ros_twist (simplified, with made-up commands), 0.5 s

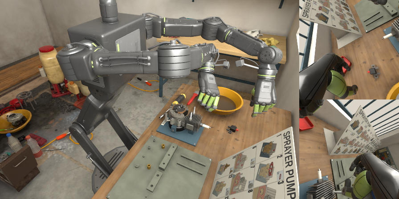R 425 14 992, -17 -30 -94, 69 -72 10, 12, tips 17 28 106, 17 66 108, 6 43 74, -10 40 66, -21 39 59. L 603 145 957, -3 21 -98, -26 94 21, 28, tips 15 -16 124, 15 -75 125, 6 -44 74, -10 -40 66, -21 -39 59. Base. Camera 531 -595 1476, -40 70 -60, 87 48 -2

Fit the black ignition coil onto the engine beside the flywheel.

right_twist: {linear: {x: 0.000, y: 0.000, z: 0.000}, angular: {x: 0.00, y: 0.00, z: 0.00}}
right_gripper: {position: 0.013}
right_thumb: {thumb_x: 0.000, thumb_y: 0.000, thumb_z: 0.000}
right_index: {index_x: 0.000, index_y: 0.000, index_z: 0.000}
right_middle: {middle_x: 0.000, middle_y: 0.000, middle_z: 0.000}
right_ring: {ring_x: 0.000, ring_y: 0.000, ring_z: 0.000}
right_little: {little_x: 0.000, little_y: 0.000, little_z: 0.000}
left_twist: {linear: {x: -0.082, y: -0.007, z: -0.116}, angular: {x: -0.34, y: 0.01, z: -0.56}}
left_gripper: {position: 0.023}
left_thumb: {thumb_x: 0.000, thumb_y: -0.001, thumb_z: 0.001}
left_index: {index_x: 0.000, index_y: -0.001, index_z: -0.001}
left_middle: {middle_x: 0.000, middle_y: 0.000, middle_z: 0.000}
left_ring: {ring_x: 0.000, ring_y: 0.000, ring_z: 0.000}
left_little: {little_x: 0.002, little_y: 0.000, little_z: -0.002}
cmd_vel: {linear: {x: 0.000, y: 0.000}, angular: {z: 0.000}}
